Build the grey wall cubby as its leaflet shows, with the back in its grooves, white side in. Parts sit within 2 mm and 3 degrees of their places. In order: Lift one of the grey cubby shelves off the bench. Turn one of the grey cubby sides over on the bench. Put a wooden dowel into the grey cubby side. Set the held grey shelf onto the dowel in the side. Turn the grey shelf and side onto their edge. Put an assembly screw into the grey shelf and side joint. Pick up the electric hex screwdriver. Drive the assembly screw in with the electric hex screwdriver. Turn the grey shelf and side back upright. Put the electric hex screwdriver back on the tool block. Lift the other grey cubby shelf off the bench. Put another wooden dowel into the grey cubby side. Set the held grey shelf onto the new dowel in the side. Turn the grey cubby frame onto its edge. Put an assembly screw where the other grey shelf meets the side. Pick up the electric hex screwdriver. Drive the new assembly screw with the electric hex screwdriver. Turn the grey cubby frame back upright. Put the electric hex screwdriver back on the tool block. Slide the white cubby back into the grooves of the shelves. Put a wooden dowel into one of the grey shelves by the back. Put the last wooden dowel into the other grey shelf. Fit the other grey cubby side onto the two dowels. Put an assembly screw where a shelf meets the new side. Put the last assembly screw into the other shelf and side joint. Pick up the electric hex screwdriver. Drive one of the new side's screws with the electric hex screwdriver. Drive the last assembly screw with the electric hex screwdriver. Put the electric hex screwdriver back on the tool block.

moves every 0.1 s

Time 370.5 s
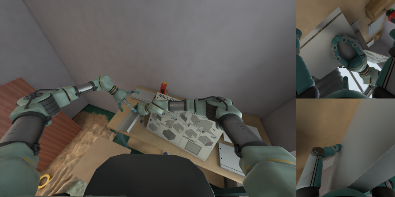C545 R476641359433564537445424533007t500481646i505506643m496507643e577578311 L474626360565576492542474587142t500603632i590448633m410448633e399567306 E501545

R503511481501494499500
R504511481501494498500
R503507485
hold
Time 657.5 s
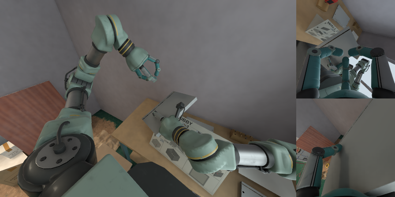C539 R512586322461541582560579489007t500482646i504508641m495507643e604564262 L509547346566575504560443557015t500516633i513493632m487492633e423554343 E539539

B506496415
B507496413
B507496411
B507496409
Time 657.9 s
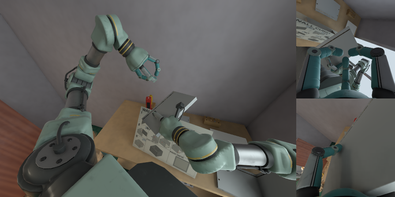C539 R512586322461541582561579489007t500482646i504508641m495507643e602564265 L509547346566575504560443557015t500516633i513493632m487492633e418554341 E539539

B507496407
B508496406
Ri466473444 B508496405
B507495405
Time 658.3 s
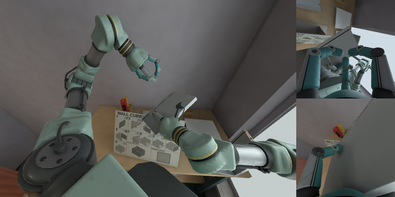C539 R512586322461541582561579489007t500482646i504508641m495507643e602564265 L509547346566575504560444557015t500516633i513493632m487492633e418554340 E539539

B507495405
B507495405
B507496406
B507496407
